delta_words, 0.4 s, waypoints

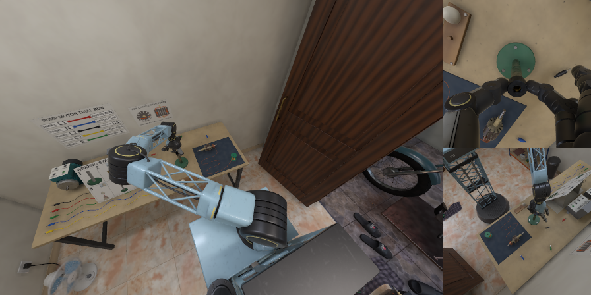R -350 945 700, -2 100 2, -76 -3 65, 26, tips 0 -26 176, 30 95 176, 0 23 177, -30 103 174. Base. Camera 1092, 0 78 62, 100 0 0

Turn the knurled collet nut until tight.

R near 1 cw 31 close 15t500516494i500500500m500479492r500506496 B500500500
